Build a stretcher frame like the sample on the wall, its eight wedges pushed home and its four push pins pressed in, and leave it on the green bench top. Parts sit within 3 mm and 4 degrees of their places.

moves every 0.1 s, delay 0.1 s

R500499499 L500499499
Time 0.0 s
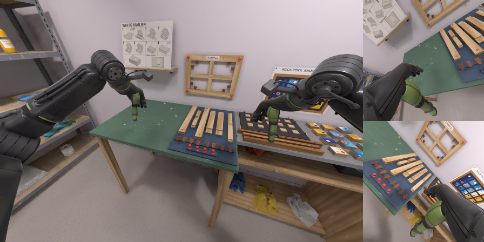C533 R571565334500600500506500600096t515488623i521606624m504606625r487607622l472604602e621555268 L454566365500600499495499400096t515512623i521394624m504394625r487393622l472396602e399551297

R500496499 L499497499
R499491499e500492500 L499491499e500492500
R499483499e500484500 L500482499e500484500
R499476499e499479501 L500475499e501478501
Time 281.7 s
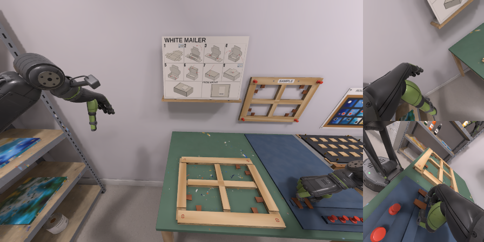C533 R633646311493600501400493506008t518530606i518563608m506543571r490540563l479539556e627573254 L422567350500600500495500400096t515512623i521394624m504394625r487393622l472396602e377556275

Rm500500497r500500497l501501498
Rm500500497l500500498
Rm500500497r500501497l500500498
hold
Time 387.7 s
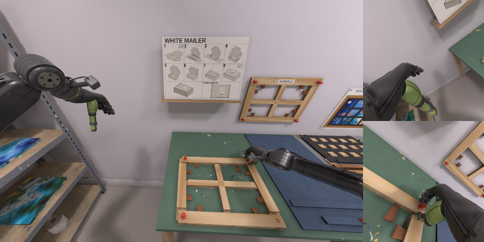C533 R595640361499598520506480598026t515526624i524567625m507568626r490541565l478539559e624568263 L422567350500600500495500400096t515512623i521394624m504394625r487393622l472396602e377556274

R500489499
R499485499
R499485499
R500489499
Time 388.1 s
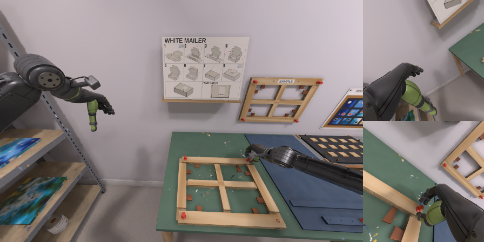C533 R595635361499598520506480598026t515526624i524567625m507568626r490540566l479539559e624567263 L422567350500600500495500400096t515512623i521394624m504394625r487393622l472396602e377556274

hold
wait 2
R500499499
hold
R500500500497500500500
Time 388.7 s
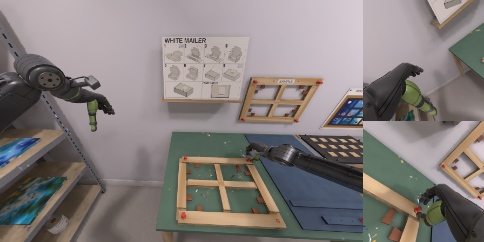C533 R595634361499598520506480598026t515526624i524567625m507568626r490540566l479539559e625566262 L422567350500600500495500400096t515512623i521394624m504394625r487393622l472396602e377556274

R501500501495500499500
R501500502495500499500
R500501502495500500500e495493510
R500501502494500500500
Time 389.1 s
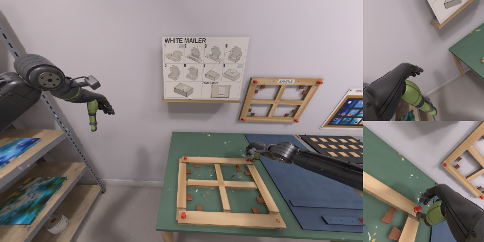C533 R595634362500599514506486599026t515526624i524567625m507568626r490540566l479539559e623565265 L422567350500600500495500400096t515512623i521394624m504394625r487393622l472396602e377556274

R501501502494500500500
R501501501494500499500
R501501501495500499500
R500503501496500500500
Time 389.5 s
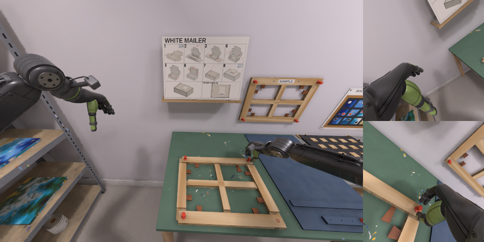C533 R596635362500600505506495600026t515526624i524567625m507568626r490540566l479539559e621562269 L422567350500600500495500400096t515512623i521394624m504394625r487393622l472396602e377556274

R500506500496500500500
R500509499
R500510499
R500506499
